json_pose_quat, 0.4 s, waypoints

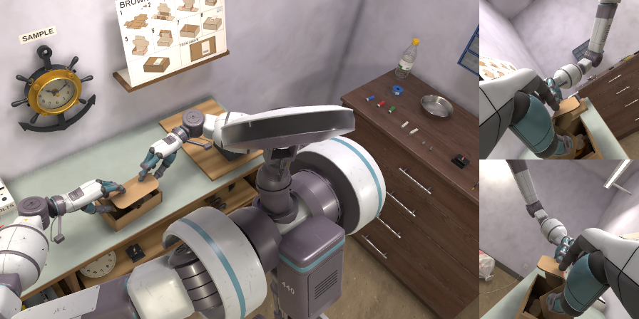R 599 8 134, -13 67 -73, -12 72 68, 30, tips 22 24 153, 21 95 154, 9 54 85. L 585 149 132, -1 -69 -72, 1 72 -69, 35, tips 22 -20 153, 22 -97 154, 9 -54 92. Base. Camera -292 508 1367, 47 -49 -74, -63 -77 11
{"right": {"position": [0.599, 0.008, 0.134], "rotation": [0.038, 0.081, -0.927, -0.364], "gripper": 0.030, "thumb": [0.022, 0.024, 0.153], "index": [0.021, 0.095, 0.154], "middle": [0.009, 0.054, 0.085]}, "left": {"position": [0.585, 0.149, 0.132], "rotation": [0.001, -0.006, -0.927, 0.375], "gripper": 0.035, "thumb": [0.022, -0.020, 0.153], "index": [0.022, -0.097, 0.154], "middle": [0.009, -0.054, 0.092]}, "base": [0.000, 0.000, 0.000]}

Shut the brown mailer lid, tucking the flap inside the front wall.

{"right": {"position": [0.605, 0.002, 0.161], "rotation": [0.012, -0.052, -0.966, -0.254], "gripper": 0.018, "thumb": [0.022, 0.033, 0.152], "index": [0.023, 0.086, 0.153], "middle": [0.009, 0.054, 0.087]}, "left": {"position": [0.584, 0.149, 0.132], "gripper": 0.033, "thumb": [0.021, -0.021, 0.153]}}
